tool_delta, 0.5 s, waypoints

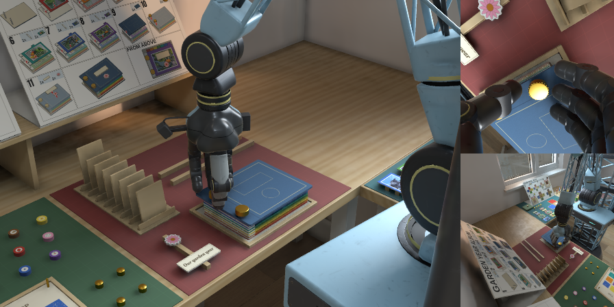R -29 676 1030, 0 100 0, -19 0 98, 36, tips 0 -31 176, 30 28 178, 0 29 178, -30 29 178. Camera 747, 0 50 86, 100 0 0

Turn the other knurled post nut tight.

R498500500499501395501t500500500i500500500m500500500r500500500
